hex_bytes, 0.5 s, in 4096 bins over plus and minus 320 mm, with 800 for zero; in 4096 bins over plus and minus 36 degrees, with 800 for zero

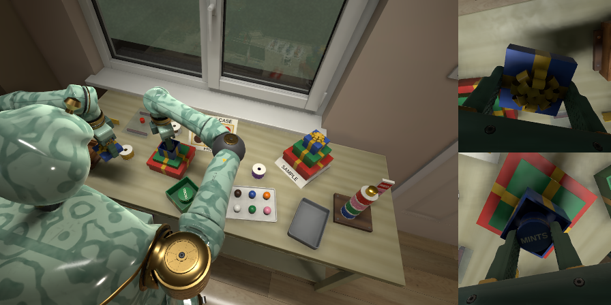R -196 718 588, 1 100 0, 42 0 -91, 37. L -379 663 509, 0 100 -1, -77 1 64, 70. Base. Camera 853, 4 79 61, 100 -6 0

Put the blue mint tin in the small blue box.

7FE8018AF800800800B20800800800800800800608800800800
